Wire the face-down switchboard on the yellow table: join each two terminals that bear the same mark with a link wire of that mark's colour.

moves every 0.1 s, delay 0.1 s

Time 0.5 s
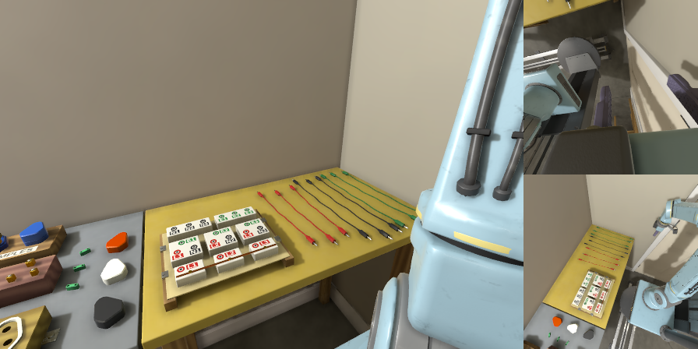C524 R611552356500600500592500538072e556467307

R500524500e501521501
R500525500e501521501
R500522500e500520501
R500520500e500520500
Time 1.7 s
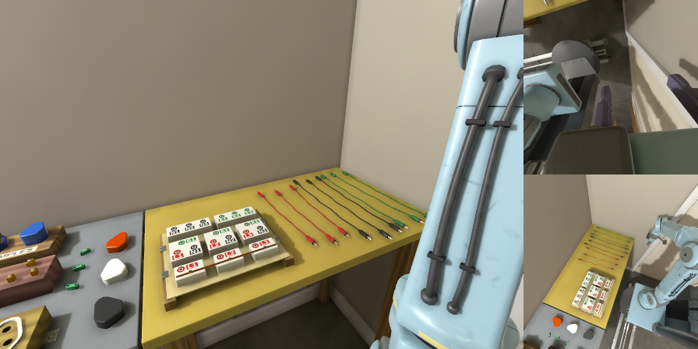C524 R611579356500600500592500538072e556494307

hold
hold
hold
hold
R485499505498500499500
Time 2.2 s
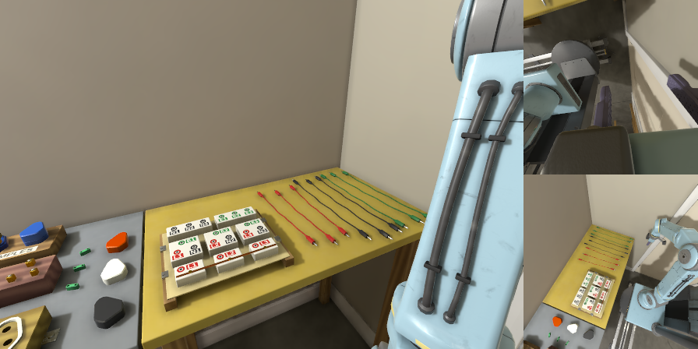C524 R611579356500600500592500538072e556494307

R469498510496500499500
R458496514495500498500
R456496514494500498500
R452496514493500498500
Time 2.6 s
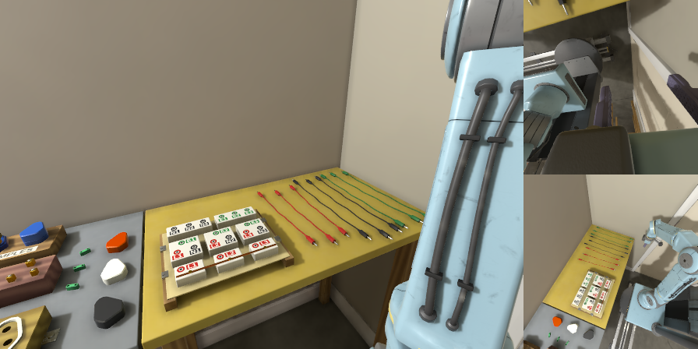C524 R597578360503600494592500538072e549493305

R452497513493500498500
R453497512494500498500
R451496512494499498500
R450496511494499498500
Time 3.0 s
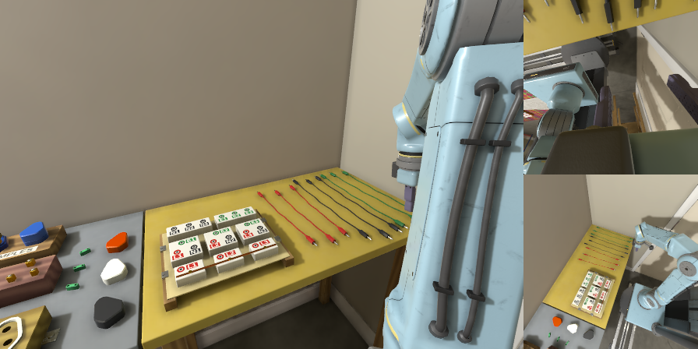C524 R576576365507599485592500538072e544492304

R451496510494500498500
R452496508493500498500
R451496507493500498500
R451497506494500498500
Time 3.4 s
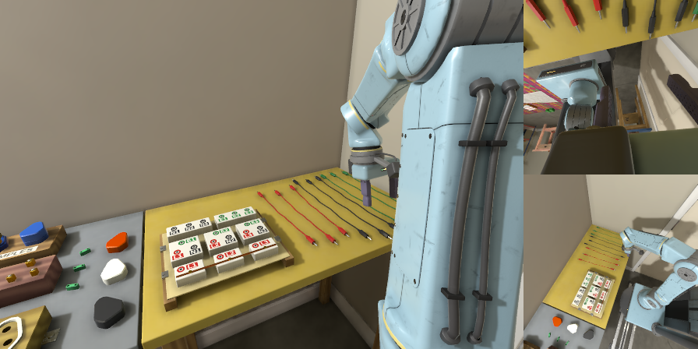C524 R554574368511596475592500539072e540493307

R450497505494500498500
R450496505493500498500
R453496503493500498500
R456497502494500498500
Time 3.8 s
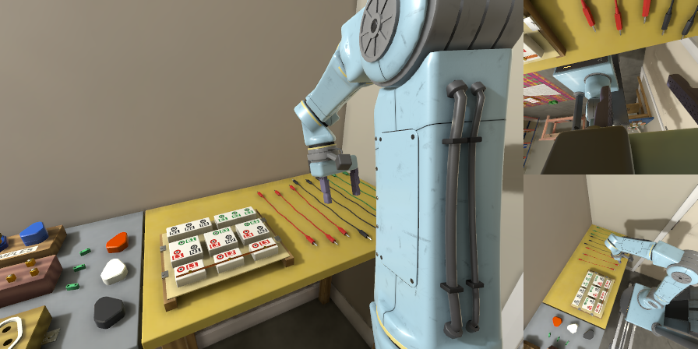C524 R532573370515593466592500539072e534494313

R461498502495500499500
R478499502
R493500500
hold
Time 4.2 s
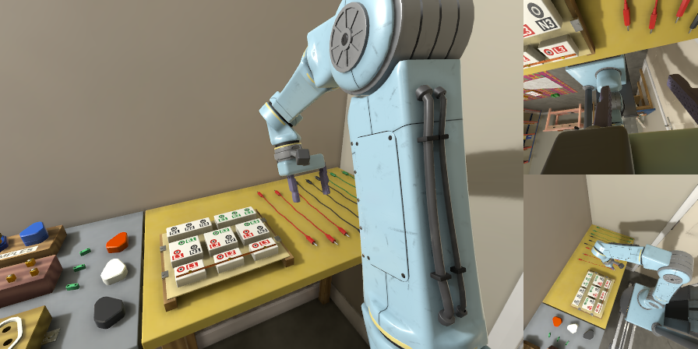C524 R519572370516591461592500539072e531496317

hold
R504512504493500497460
R508524508486500495460
R508530511483500494460
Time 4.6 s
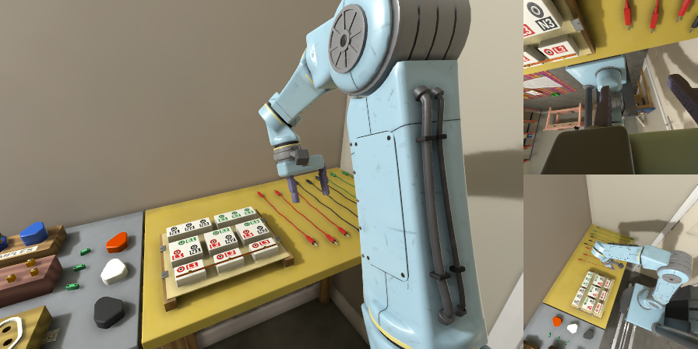C524 R520575371519587455592500539066e530499325

R508529508483500494466
R507531508483500493500
R507531508484500493500
R506530506484500494500
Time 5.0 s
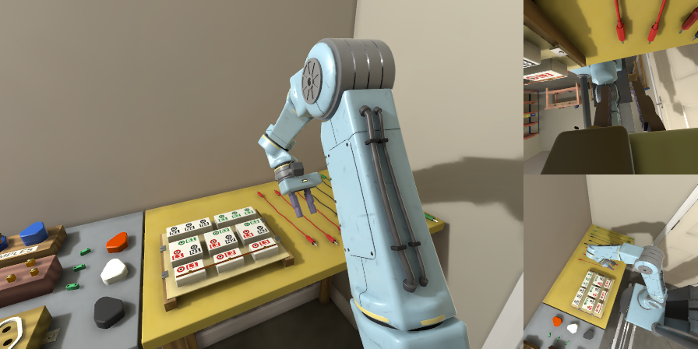C524 R523588375528570435592500539027e526511344

R505528505485500495500
R502517503491500497500
R500506501
hold
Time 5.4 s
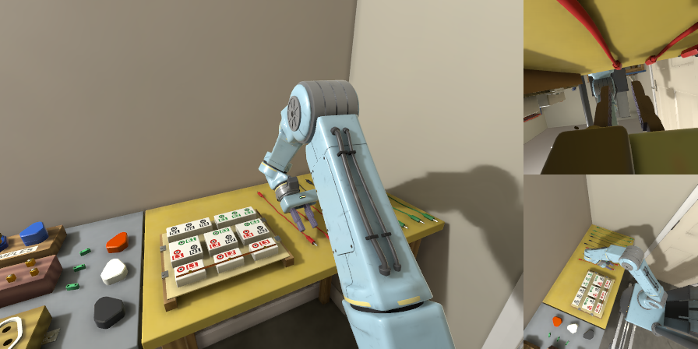C524 R524598377532556423592500538027e524520354

hold
R505509497500496500494e503502502
R509518494500492500500
R507518495
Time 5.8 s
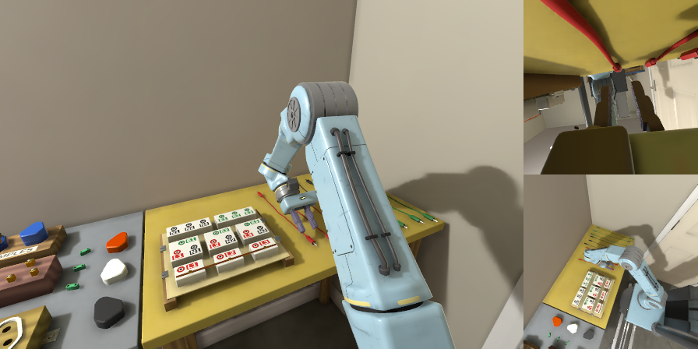C524 R526601376535556425591500542021e525520354

R502513498500498500500
R501508500
hold
R500502500500500500490
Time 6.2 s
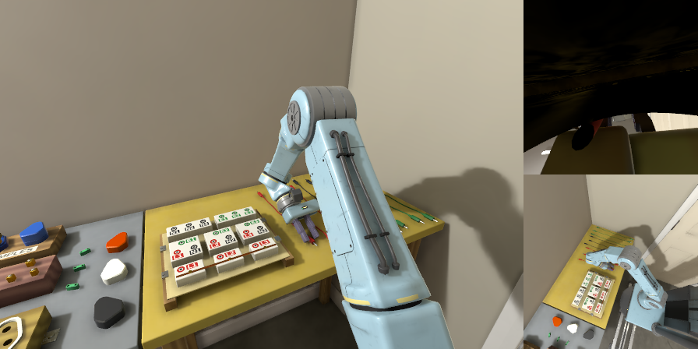C524 R527605375538556426589500545021e524521356

R500502500500499500490
R500502500500499500490
R500502500500500500487
hold
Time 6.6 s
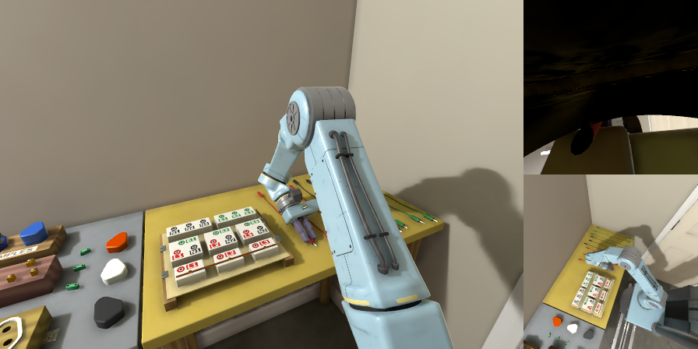C524 R527605375538555426589500546011e524522356

hold
R500502500501500501500
hold
hold
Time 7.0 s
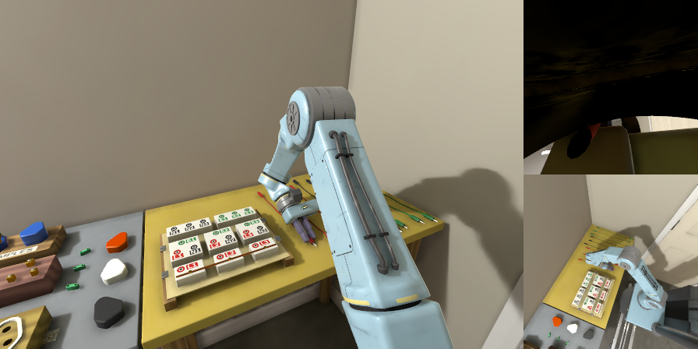C524 R527605375538556426589500546010e524522355

hold
R497486502504498502500
R493469505508497504500
R487458510512495506500
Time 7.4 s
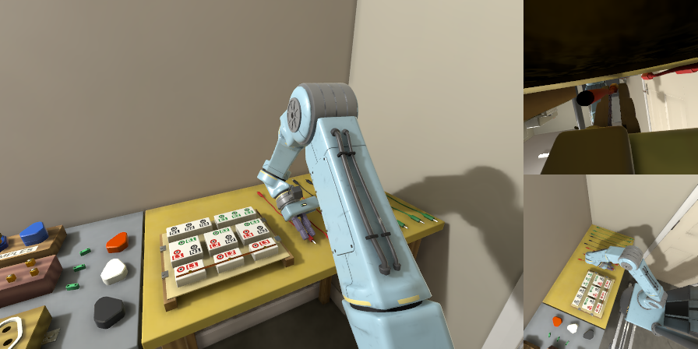C524 R526598376538561431588500548010e525517351

R480459517513494507500
R470467523514494508500
R463478529514493509500
R459489534514493509500
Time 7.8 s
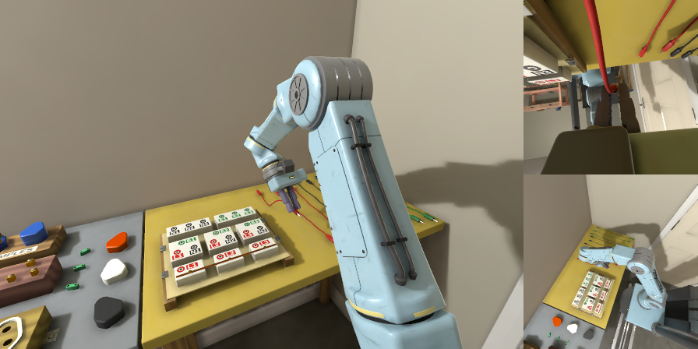C524 R513584386535578449583500556010e523511343

R457498534514494510500
R455502535515494511500
R457502535514493510500
R456502536514493511500
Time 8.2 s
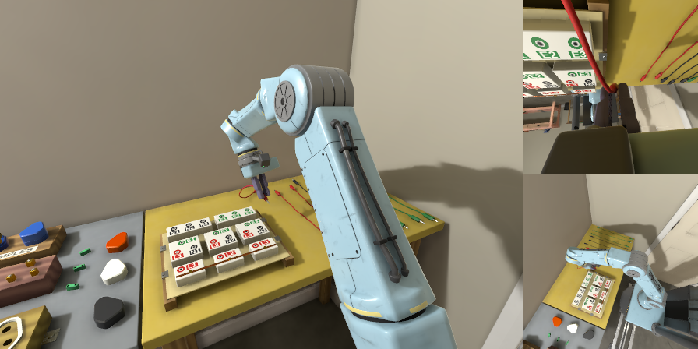C524 R494583400526592470576500565010e517515346

R455503535514494512500
R453502532514494512500
R451502528513493512500
R448502519513493513500
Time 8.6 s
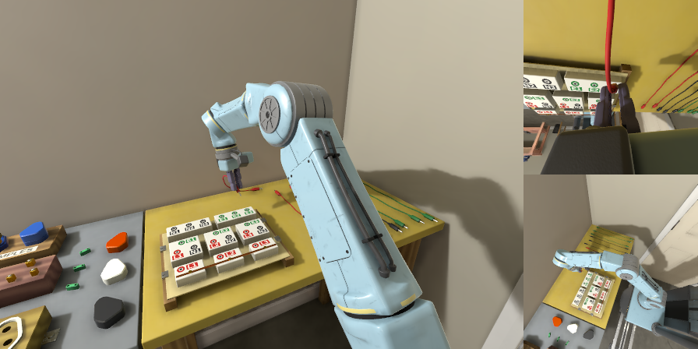C524 R473584413511599490569500572010e511521351

R446502509513493513500
R444502498512493513500e493498495
R445502491511494513500
R445502486511494514500
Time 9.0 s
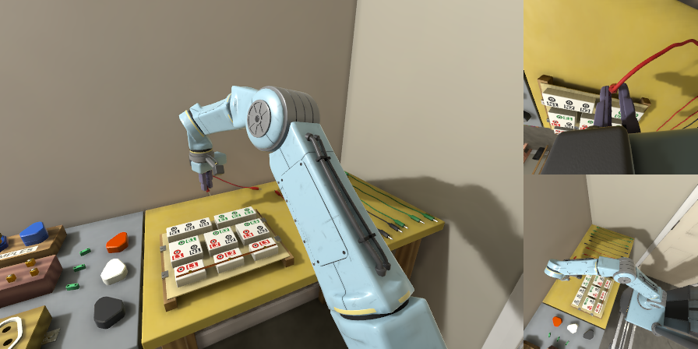C524 R449584413491599507561500579010e507521349

R446502483511493515500
R447502480511493515500
R453501476510494514500
R468502466509494514500
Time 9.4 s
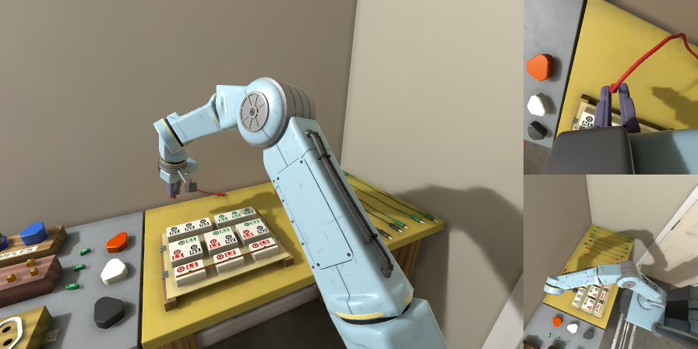C524 R426584403468593520552500585010e504517343

R488502457508494514500
R508500453506495511500
R522501454504497507500
R528502455502498504500
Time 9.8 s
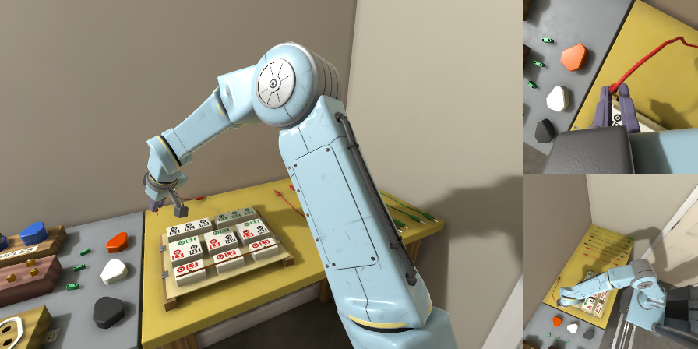C524 R428584384452584526546500589010e514505331

R530501455
R530501456
R529501457
R525501463
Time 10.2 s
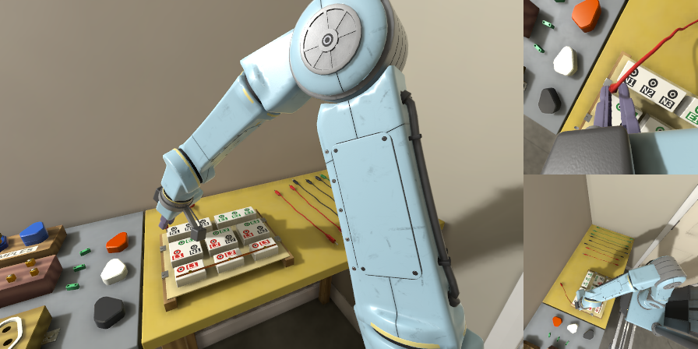C524 R442585365450583526546500589010e524496317

R521501469
R512501482
R504500493
hold
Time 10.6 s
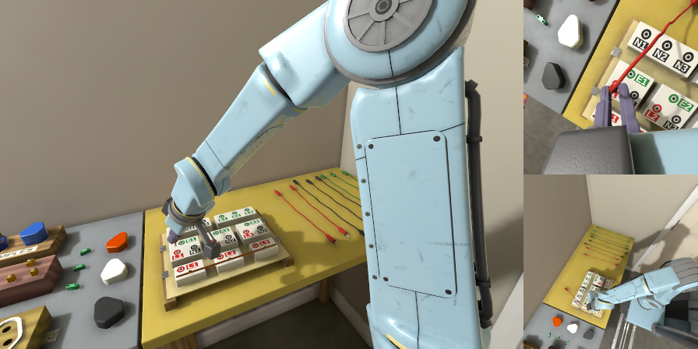C524 R448585357450583525546500589010e528494309

R500500500
R500501501
R500505501
R499510502
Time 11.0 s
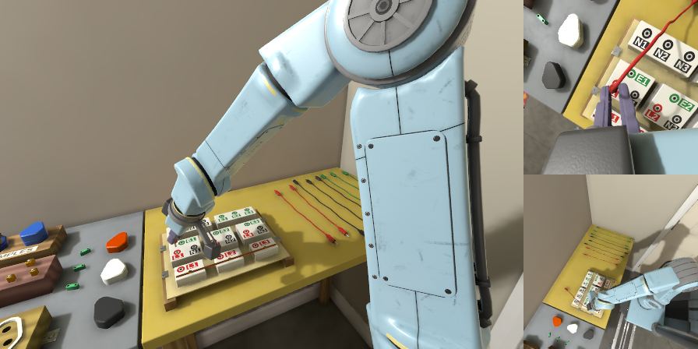C524 R448586357450583525545500589010e528494310

R499513501
R500513500
hold
R500503500
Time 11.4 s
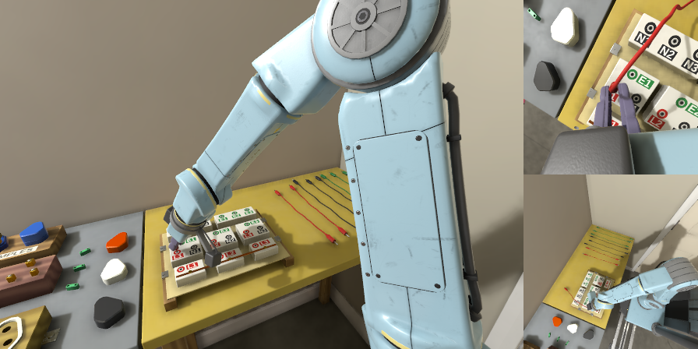C524 R448590357450583526545500589010e526495312

hold
hold
hold
hold
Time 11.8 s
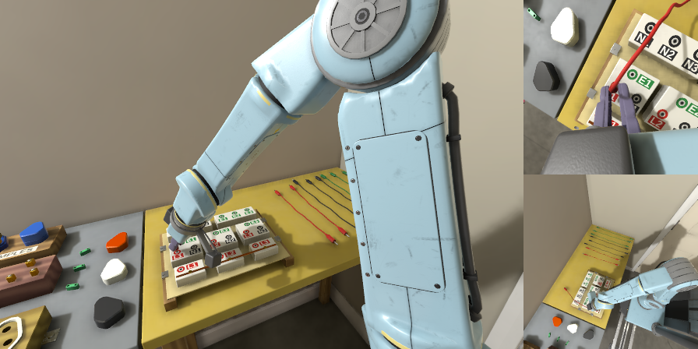C524 R448590357450583526545500589010e526495312

R500507500
R500511500
R500512501
R500513500
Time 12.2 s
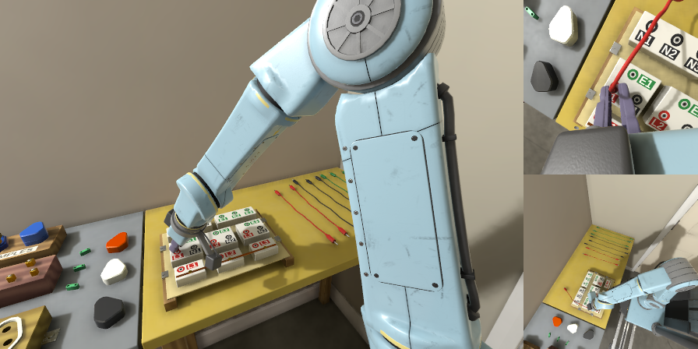C524 R448592357450582526545499589010e525495313

R500513501
hold
R500504501
R500499500
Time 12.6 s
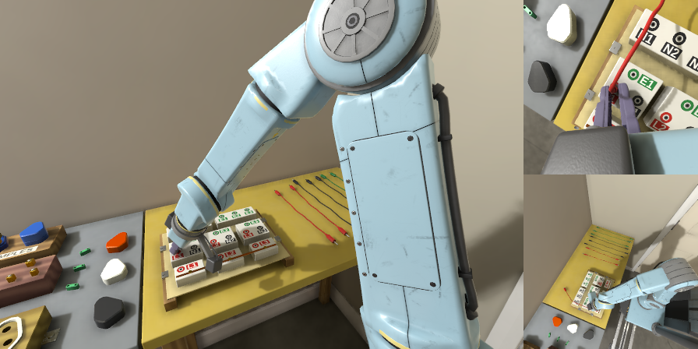C524 R448593357450582526545500589010e525495313

R500498500
hold
hold
hold
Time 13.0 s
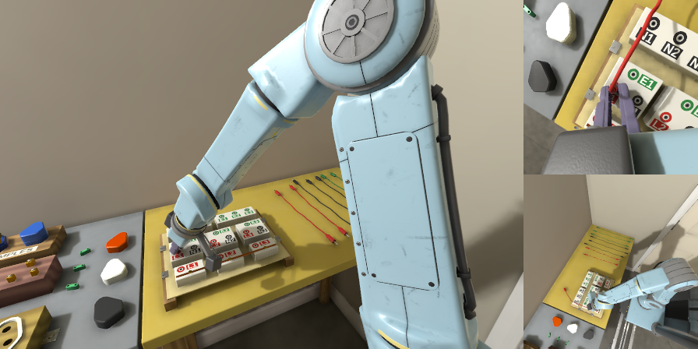C524 R448593357451583525545500589010e525495313

hold
hold
hold
R500500499
